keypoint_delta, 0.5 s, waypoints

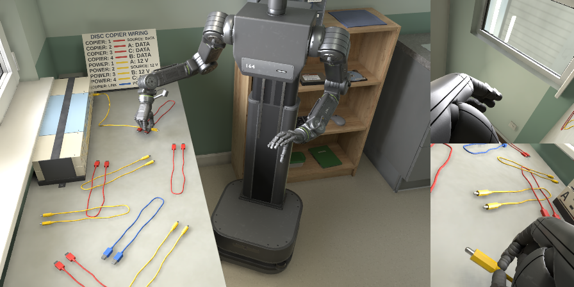R -267 949 1301, 20 98 -8, -40 0 -92, 0, tips 15 31 90, 16 43 92, 5 38 53, -9 34 48, -18 34 43. L 220 848 1033, -54 49 -68, 50 84 21, 81, tips 13 10 103, 18 -89 104, 3 -90 105, -11 -90 102, -24 -88 86. Base. Camera 1783, 0 62 79, 100 -1 0

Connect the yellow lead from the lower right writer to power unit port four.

R481484522495499480484499487t502518489i504484488m500500501r500501499l500501499 L500500500500500500500500500 B500500500
